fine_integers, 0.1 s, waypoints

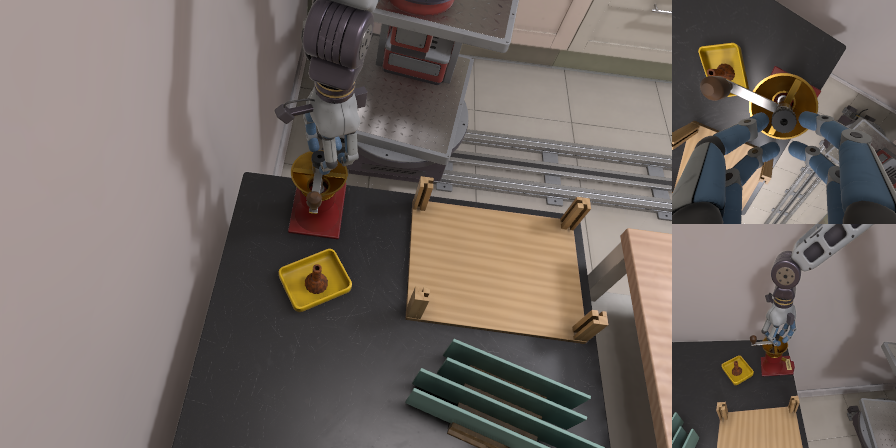R 818 -48 189, 0 0 -100, -79 -62 0, 33, tips 18 -24 147, 18 25 147, -18 12 144, -18 -13 143. Base. Camera 1398 95 929, -52 -11 -85, -29 96 6
81772,-4831,18851,28251,-13710,13,3277,1838,-2405,14663,1842,2472,14659,-1842,1241,14350,-1842,-1309,14317,0,0,0

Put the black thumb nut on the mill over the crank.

81272,-5585,18850,30829,-5988,19,3658,1838,-2546,14663,1842,2562,14659,-1842,2348,14604,-1842,-2232,14546,18,-46,-3
